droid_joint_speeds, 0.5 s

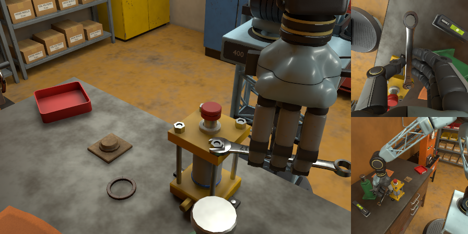R joints 4 22 33 108 -15 50 17, 626 243 1071, 6 3 -100, 94 34 7, 12, tips 0 -20 175, 30 14 178, 0 15 178, -30 15 177. Torso joints 490. Base. Camera 1010 341 1398, -65 -49 -58, -61 79 0

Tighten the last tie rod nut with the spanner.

[-0.23, 0.11, -0.26, -0.22, 0.01, 0.09, 0.83, 1.00, 0.000, 0.000, 0.000, 0.000, 0.000, 0.000, 0.000, 0.000, 0.000, 0.000, 0.000, 0.000, 0.000, 0.000, 0.000, 0.000]
